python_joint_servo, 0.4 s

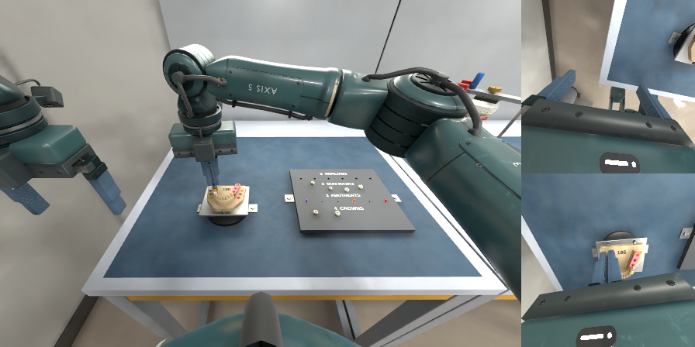R joints 101 -4 -86 74 -81 96 -109, 430 101 73, 0 1 -100, 14 -99 -1, 3. L joints -7 125 26 128 -53 81 -134, 311 277 124, 0 0 -100, 0 -100 0, 110. Torso joints 273. Base. Head 0 40. Camera 114 0 351, 77 0 -64, 0 -100 0
right.servo_j([1.754, -0.067, -1.500, 1.293, -1.409, 1.670, -1.908])
right.gripper.move(0.003)
left.servo_j([-0.129, 2.177, 0.455, 2.239, -0.926, 1.410, -2.344])
left.gripper.move(0.110)
torso.move(0.273)
base.move(0.000, 0.000, 0.000)
head.move(0.001, 0.697)

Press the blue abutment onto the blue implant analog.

right.servo_j([1.740, -0.068, -1.508, 1.289, -1.412, 1.662, -1.912])
right.gripper.move(0.000)
left.servo_j([-0.132, 2.178, 0.455, 2.236, -0.926, 1.410, -2.346])
